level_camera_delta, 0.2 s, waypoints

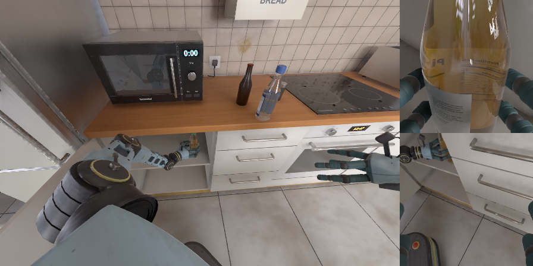R 404 358 241, -54 63 55, 81 21 56, 112, tips 19 -66 131, 19 66 131, -19 66 131, -19 -66 131. L -39 672 586, 66 22 72, 74 0 -68, 62, tips 19 38 130, 19 -40 131, -19 -40 131, -19 38 131. Head 40 43. Camera 1241, 0 68 73, 100 0 0

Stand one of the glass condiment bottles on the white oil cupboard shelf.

R500500501 L499501500500500500514t500509500i500493500m500493500r500509500
